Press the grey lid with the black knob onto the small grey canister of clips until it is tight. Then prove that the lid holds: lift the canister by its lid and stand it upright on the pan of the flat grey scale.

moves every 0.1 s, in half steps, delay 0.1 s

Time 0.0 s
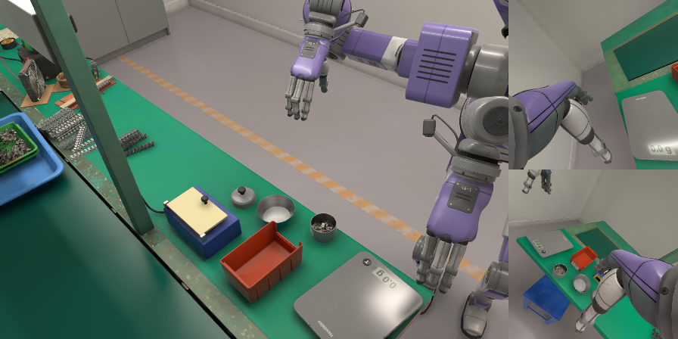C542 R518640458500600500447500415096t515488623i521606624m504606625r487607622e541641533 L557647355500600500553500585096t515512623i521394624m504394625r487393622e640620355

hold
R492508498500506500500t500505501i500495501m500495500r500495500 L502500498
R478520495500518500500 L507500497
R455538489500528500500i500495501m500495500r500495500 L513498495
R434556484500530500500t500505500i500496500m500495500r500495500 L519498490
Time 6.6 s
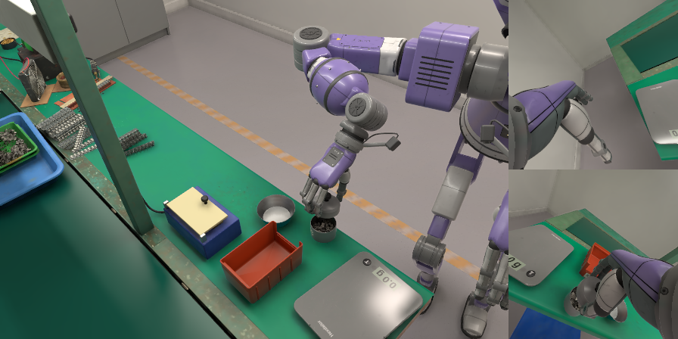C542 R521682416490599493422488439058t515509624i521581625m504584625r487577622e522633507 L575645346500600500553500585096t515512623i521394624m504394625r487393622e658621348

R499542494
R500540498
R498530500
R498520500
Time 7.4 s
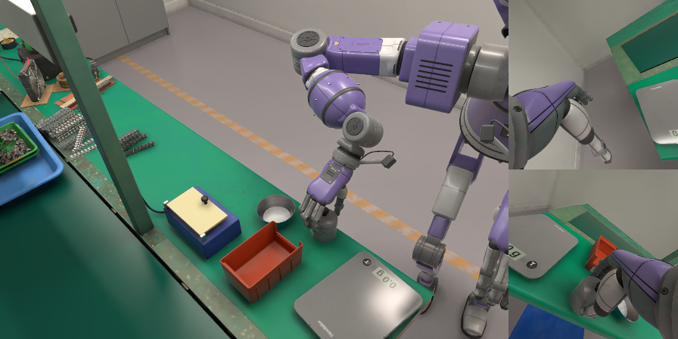C542 R520693414492600495422490438058t515509624i521581625m504584625r487577622e520634504 L575645346500600500553500585096t515512623i521394624m504394625r487393622e658621348

R495508497509500488500
R498508500506500491500
R500506500
hold
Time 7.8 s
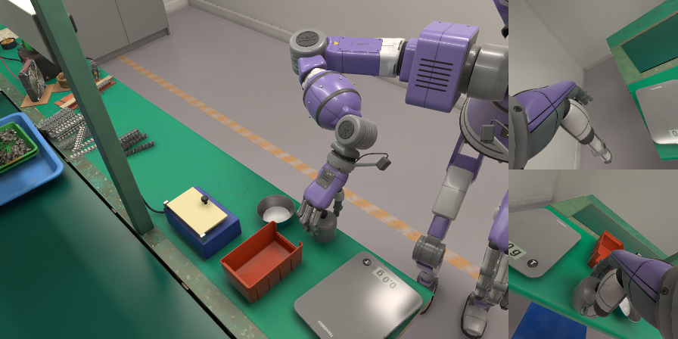C542 R520694414499600501422500438058t515509624i521581625m504584625r487577622e520633502 L575645346500600500553500585096t515512623i521394624m504394625r487393622e658621348

hold
Rt502538492
R500502500
R500508500
R500512500
R500514500
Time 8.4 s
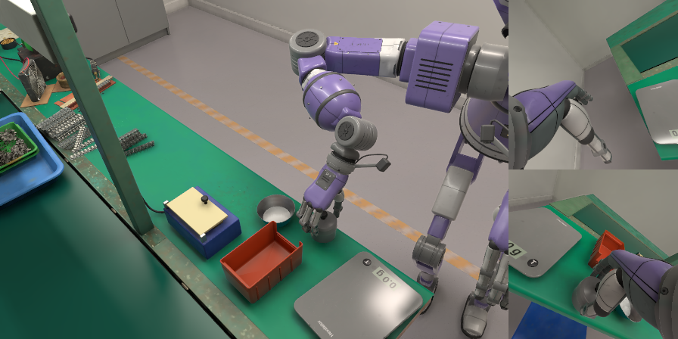C542 R520695414499600501422500438058t515509624i521581625m504584625r487577622e519633501 L575645346500600500553500585096t515512623i521394624m504394625r487393622e658621348

R500514500
R500516502
R500516502
R500516502
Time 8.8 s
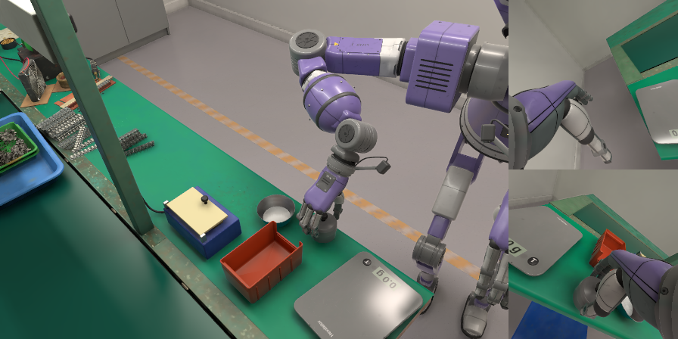C542 R520696414499600500422499438058t515509624i521581625m504583625r487577621e519633501 L575645346500600500553500585096t515512623i521394624m504394625r487393622e658621348

hold
R500516502
hold
R500516502500500500500
R501508506490500500500t503539491i499480497m500489498r500495499
R499502512480500500500
R500500518469502500500
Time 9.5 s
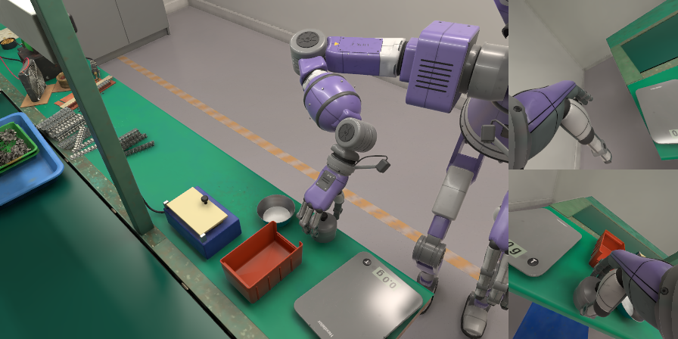C542 R520696414499600496422496438058t515509624i521581625m504583625r487577621e520633503 L575646346500600500553500585096t515512623i521394624m504394625r487393622e658621348

R499498522461502500500
R499498524457500501500t500537492m501488498
R501500525457500501500
R501500525459500502500
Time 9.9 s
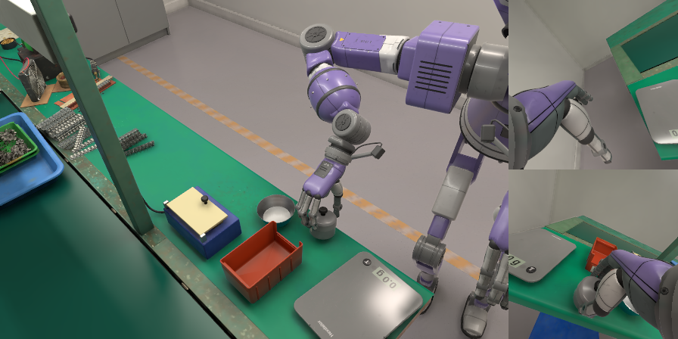C542 R520695417498595469421480442058t518510624i521582625m503583625r487577621e528638518 L575645346500600500553500585096t515512623i521394624m504394625r487393622e658621348

R499502524459500502500t498537492r501496500
R499504524457500501500
R499504524457500501500
R499506524459500502500
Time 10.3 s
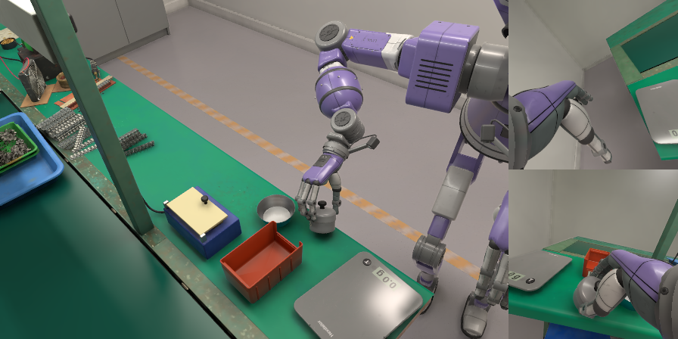C542 R520694421497582443422462450058t517510624i521582625m504584625r487577621e541643532 L575645346500600500553500585096t515512623i521394624m504394625r487393622e658621348

R499508522459500502500
R502510521457500501500t497537492
R502510519457500501500
R500512518459500502500
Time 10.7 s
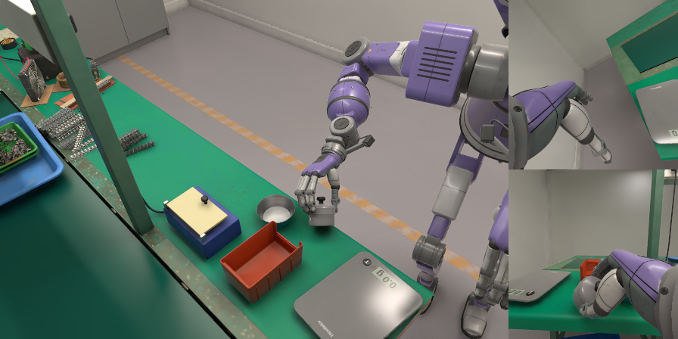C542 R520694425496562422422449463058t516510624i521582625m504584625r487577621e562662541 L575645346500600500553500585096t515512623i521394624m504394625r487393622e658621348

R501512516461500500500
R501510513465500501500
R500506510471500500500
R499504504482500500500
